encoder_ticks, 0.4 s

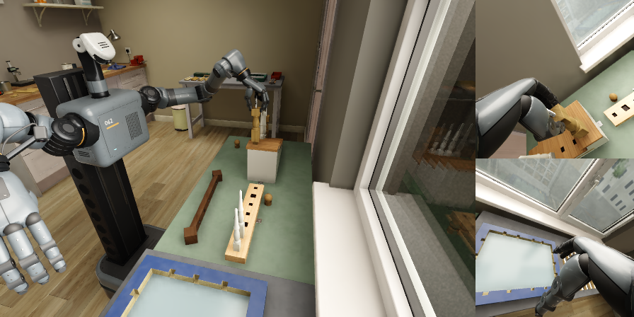R joints 43 134 -41 111 108 -54 34, 470 -547 383, 1 0 -100, 91 -42 0, 96, tips 17 -13 122, 29 106 123, 6 107 125, -18 107 121. L joints 50 70 -19 112 65 -95 45, 596 298 366, 1 -1 -100, -100 -9 -1, 29, tips 17 -22 123, 25 -68 125, 6 -68 125, -13 -42 57. Torso joints 575. Base. Camera 872 -683 703, -30 81 -50, 94 34 -2
2533,3573,1584,3313,3273,1429,2433,96,17,-13,122,29,106,123,6,107,125,-18,107,121,2621,2844,1836,3321,2782,968,2561,29,17,-22,123,25,-68,125,6,-68,125,-13,-42,57,575,0,0,2048

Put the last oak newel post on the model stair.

2529,3566,1593,3310,3266,1423,2438,96,17,-13,122,29,106,124,6,107,125,-18,107,121,2598,2841,1829,3323,2770,987,2561,15,22,-61,108,23,-49,119,6,-48,117,-13,-41,57,574,0,0,2048
